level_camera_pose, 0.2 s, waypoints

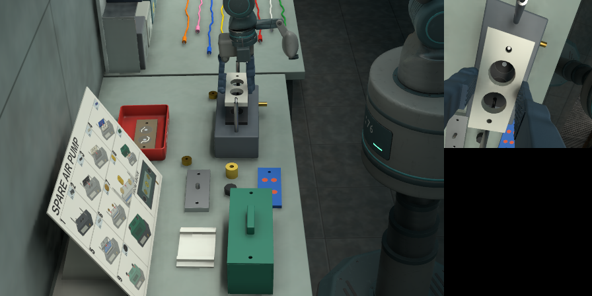R 41 1003 1581, 8 100 1, 100 -8 -4, 55. Camera 1146, -1 60 80, 100 2 0
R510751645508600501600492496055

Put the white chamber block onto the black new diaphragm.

R510751645508600501600492496046
